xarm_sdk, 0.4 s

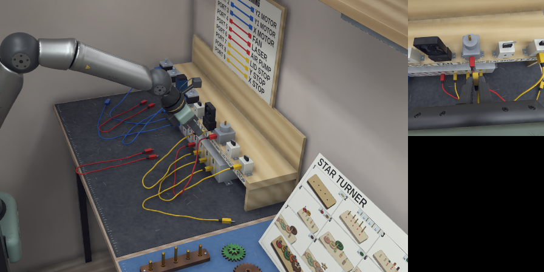R 16 -657 174, 7 -57 -82, -99 -11 0, 11. Camera -1267 -195 1025, 79 -30 -54, -33 -94 4
arm.set_servo_cartesian([15.6, -657.1, 174.0, -179.9, -34.8, -83.6])
arm.set_gripper_position(82)

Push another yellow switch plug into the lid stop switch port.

arm.set_servo_cartesian([-38.3, -672.1, 154.4, -180.4, -34.7, -84.6])
arm.set_gripper_position(0)
